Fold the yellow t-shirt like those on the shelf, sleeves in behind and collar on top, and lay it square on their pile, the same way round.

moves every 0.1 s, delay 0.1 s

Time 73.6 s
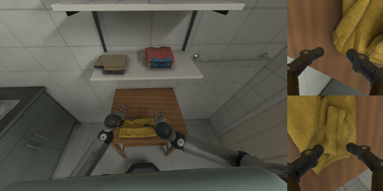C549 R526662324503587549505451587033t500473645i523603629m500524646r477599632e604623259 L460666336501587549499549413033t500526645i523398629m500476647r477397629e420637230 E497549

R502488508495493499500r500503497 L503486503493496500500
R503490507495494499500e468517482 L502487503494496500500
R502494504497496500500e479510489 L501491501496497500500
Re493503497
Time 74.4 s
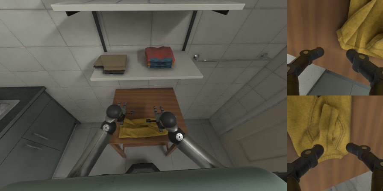C549 R528657327498591541495459591033t500473645i523603629m500524646r477603629e590633246 L461660337498592539505539408033t500526645i523398629m500476647r477397629e423637240 E497549

R499499500501515508500m500503500 L501499499502485492500t500492498i500504503m500512497r500503502
R499500499501515508500 L501499498502485492500t500498500i500499500m500502500r500501500
R499500500501515509500 L502500498502484492500t500500501m500498501r500499499
R500500500501515509500 L502499499502485492500r500498498
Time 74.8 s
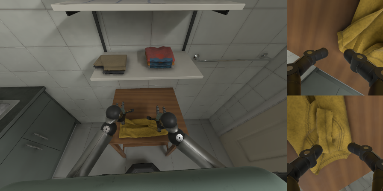C549 R527657328496590543519459589038t500471645i523603629m500527646r477603629e591632246 L461660337499591541528539412021t500522644i523400631m500483645r477400631e422637240 E497549

R499499500501515508500 L501499498502485492500
R499499500501515508500 L501500498502485492500t500501500
R499500500501516508500 L502500498502485492500
R500500499501516508500 L503499498501485492500
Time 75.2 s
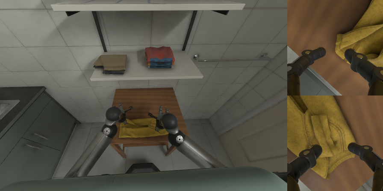C549 R527657328494589545543462582039t500471645i523603629m500527646r477603629e592632245 L462660337500590543552537423028t500524645i523397629m500478647r477398629e419636239 E497549

R500499500502515508500 L501499499501484492500
R499499500502515508500 L501499499502484492500
R499499499501515508500 L502500498502485492500
R499499499501515508500 L502499498502485492500
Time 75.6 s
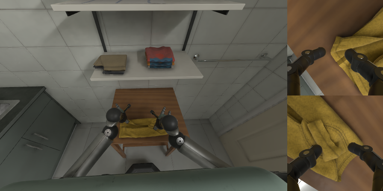C549 R527657328494587548566467568039t500471645i523603629m500527646r477603629e596630248 L463660337501589546573531439028t500524645i523397629m500478647r477398629e417636240 E497549

R499500500501515509500 L501499498502485493500
R499500500501515508500 L502499498502485493500
R499500499501515508500 L502499498502485492500
R500499500501515508500 L502499498502485492500
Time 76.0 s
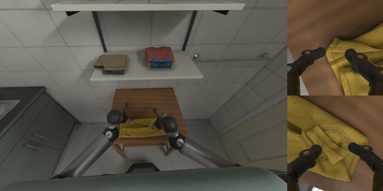C549 R527657329494586551583476550039t500471645i523603629m500527646r477603629e599628251 L464660336500588548588523458028t500524645i523397629m500478647r477398629e412634243 E497549

R499499499501515508500 L502499498502485492500
R499499500501515508500 L502499498501485492500
R499500500501515508500 L502499499501485492500
R499500499501515509500 L502499499502485492500
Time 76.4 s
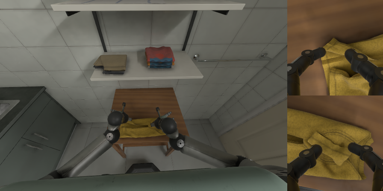C549 R526657329495584554594486530039t500471645i523603629m500527646r477603629e603624258 L464660336499587550597513480028t500524645i523397629m500478647r477398629e408632246 E497549

R499499499501515508500 L502499498502485492500
R499499499501515507500 L501499498502486493500
R500499500501509505500 L501499499501491495500
hold
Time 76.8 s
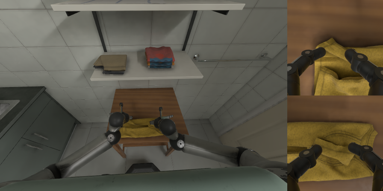C549 R526657330497583556600498508039t500471645i523603629m500527646r477603629e607618266 L465660336497585552600502502028t500524645i523397629m500478647r477398629e404629251 E497549

hold
hold
R498501507499500500500 L500501506
R496503515497500500500 L500503514498500500500
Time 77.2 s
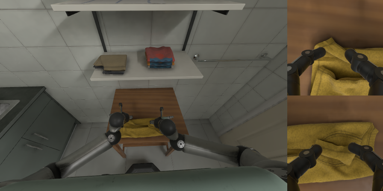C549 R526657330497583556600500505039t500471645i523603629m500527646r477603629e607619266 L465660336497585552600500505028t500524645i523397629m500478647r477398629e404629251 E497549

R496505520496500500500 L500505518497500500500
R497506523496500500500 L499506520497500500500
R497506521497500500500 L499505519498500500500
R497504518498500499500 L500504515
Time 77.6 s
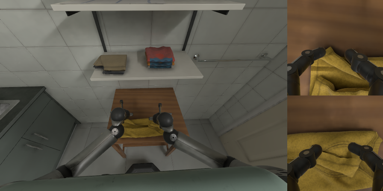C549 R525660338497586552600500505039t500471645i523603629m500527646r477603629e592630256 L465662343498587549600500505028t500524645i523397629m500478647r477398629e416634250 E497549

R499501510499500499500 L500502508
L500500502500500500500
hold
R500499499
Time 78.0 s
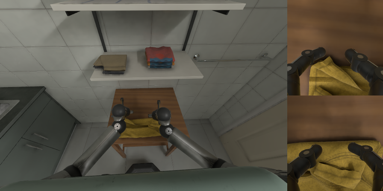C549 R525661342498587549600500505039t500471645i523603629m500527646r477603629e585633255 L465663347498588548600500505028t500524645i523397629m500478647r477398629e422635250 E497549

R500500498t500498500m500502500 L500501500499500500500t500498500m500502500
R504501489t500495500m500506500 L501508502497500500500t500497499m500504499
R508503479499500500500t500491500m500509500 L502516503494500500500t500489496i500504503m500516494r500502502
R510503474m500508500 L502519503492500500500t500497500i500501500m500502500r500499500
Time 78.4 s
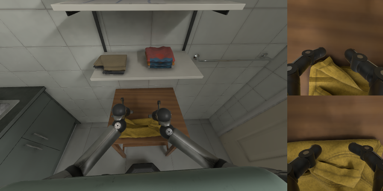C549 R526661341498587549600500505042t500469645i523603629m500529646r477603629e587633255 L465665348498589546600500505026t500523645i523397629m500479646r477398629e424636250 E497549

R511503474 L502519503492500500500t500494499i500501501m500508498r500501502
R510504474 L501515501495500500500t500488496i500503503m500516494r500505504
R510504474499500500500 L500510499498500500500t500502501i500498499m500496502r500501500
R510504473 L500507499499500500500r500498498
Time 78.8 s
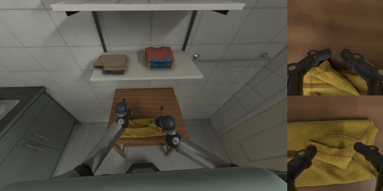C549 R530663330497587549600500506056t500462645i523603629m500537646r477603629e596629250 L466673349498593536600500505008t500516643i523399630m500490643r477399631e432637251 E497549

R508504475499500500500 L500506499498500499500r500496497
R505505485 L500506499
R502507494 L499506498499500500500r500496496
R499508498 L499503496499500500500
